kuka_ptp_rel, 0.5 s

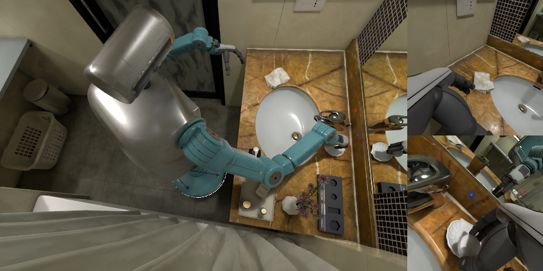R joints 29 36 -11 66 10 -62 51, 533 -523 865, 2 1 -100, 66 -75 1, 39, tips 15 17 124, 21 71 125, 4 72 126. L joints 34 27 -39 116 40 -73 78, 456 32 1031, -11 -70 -70, -96 -9 25, 96, tips 15 12 123, 21 -106 124, 4 -106 125. Torso joints 398. Base. Camera -13 -425 1880, 13 34 -93, 74 -66 -13

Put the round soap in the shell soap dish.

R: PTP_REL {A1 6.71, A2 -2.14, A3 -0.85, A4 -13.31, A5 -0.84, A6 6.55, A7 -1.83}
R: GRIP(25.0)
